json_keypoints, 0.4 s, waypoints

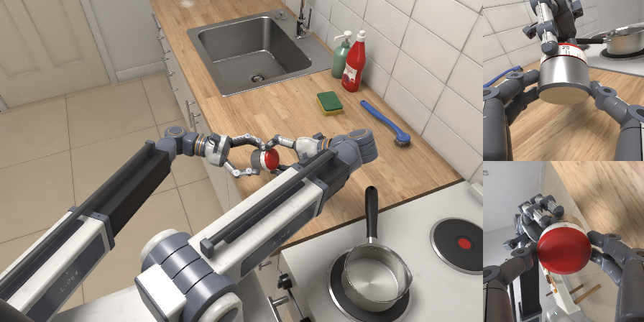R 372 -465 1029, 58 65 -49, -40 -30 -87, 54, tips 0 -36 145, 12 34 146, -12 35 146. L 397 -438 1012, -60 -80 -5, -75 59 -31, 54, tips 0 37 145, 12 -34 146, -12 -34 147. Camera -208 -185 1755, 62 -21 -75, -36 -93 -4
{"right": {"points": [301.8, -543.0, 1088.4, 386.4, -454.5, 1061.0, 356.8, -476.4, 997.2], "thumb": [0.0, -36.1, 145.2], "index": [11.5, 34.2, 146.1], "middle": [-11.5, 35.2, 146.3]}, "left": {"points": [469.5, -342.0, 1018.4, 369.5, -415.7, 1000.4, 424.9, -459.3, 1023.4], "thumb": [0.0, 37.1, 145.1], "index": [11.5, -34.2, 146.5], "middle": [-11.5, -34.3, 146.5]}}

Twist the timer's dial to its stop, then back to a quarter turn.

{"right": {"points": [296.3, -543.7, 1081.4, 391.9, -473.2, 1047.5, 349.4, -458.0, 1010.1], "thumb": [0.0, -13.3, 139.3], "index": [11.5, 16.6, 142.2], "middle": [-11.5, 17.6, 142.4]}, "left": {"points": [457.9, -332.8, 1013.4, 373.7, -422.1, 998.1, 418.7, -449.4, 1025.6], "thumb": [0.0, 14.6, 139.4], "index": [11.5, -15.2, 142.4], "middle": [-11.5, -15.2, 142.5]}}
